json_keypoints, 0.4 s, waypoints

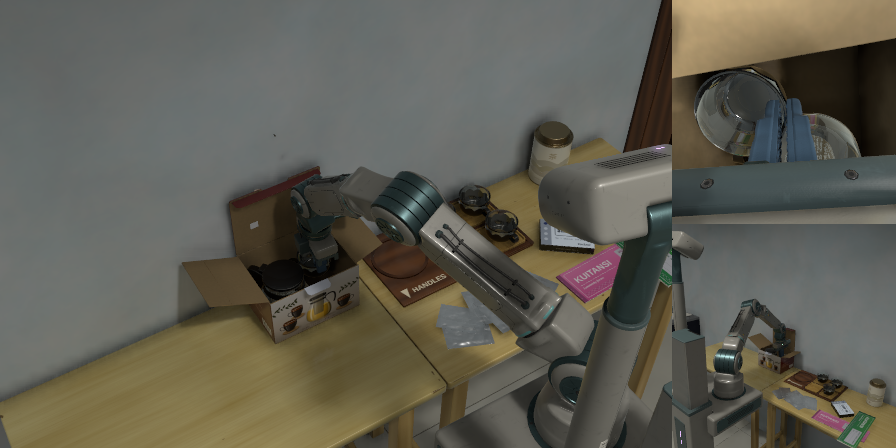R 675 169 839, 9 -7 -99, -99 9 -10, 4. Base. Camera -489 733 2214, 64 -33 -70, -49 -87 -3
{"arm": {"points": [664.5, 177.2, 958.6, 687.2, 167.6, 840.6, 663.2, 169.7, 838.3]}, "base": [0.0, 0.0, 0.000]}

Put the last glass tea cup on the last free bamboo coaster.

{"arm": {"points": [654.3, 178.2, 1033.2, 674.8, 168.1, 915.0, 654.8, 169.5, 913.1]}, "base": [0.3, 0.0, -0.001]}
